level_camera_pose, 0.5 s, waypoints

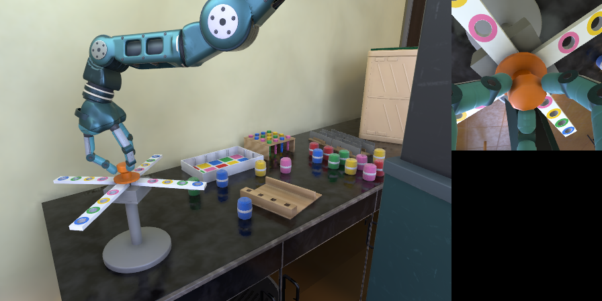R -247 236 630, 25 97 7, 92 -26 30, 33, tips 0 -25 152, 21 12 152, -21 12 152. Base. Camera 475, -1 32 95, 100 4 0
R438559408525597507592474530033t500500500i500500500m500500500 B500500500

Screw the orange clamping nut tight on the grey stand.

R438559408525597507592474529043t500495500i504502500m496502500
